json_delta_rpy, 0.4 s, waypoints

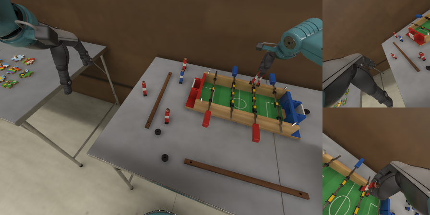R 701 -378 175, 0 0 -100, 92 -40 0, 13, tips 15 31 124, 21 59 125, 4 59 125. L 447 245 319, -3 0 -100, -100 0 3, 96, tips 15 12 123, 21 -106 124, 4 -106 125. Base. Camera 161 6 555, 63 5 -77, 8 -100 0

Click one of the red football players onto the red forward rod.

{"right": {"position": {"x": 0.7, "y": -18.5, "z": -29.3}, "rotation": {"roll": 0.0, "pitch": 0.1, "yaw": 6.9}, "grip": 0.00, "thumb": {"thumb_x": 1.6, "thumb_y": 14.4, "thumb_z": -4.6}, "index": {"index_x": -0.5, "index_y": -10.0, "index_z": -3.4}, "middle": {"middle_x": 0.2, "middle_y": -5.5, "middle_z": -2.2}}, "left": {"position": {"x": 0.1, "y": -0.1, "z": 0.0}}, "base": {"forward": 0.0, "left": -0.1, "turn_left": 0.0}}
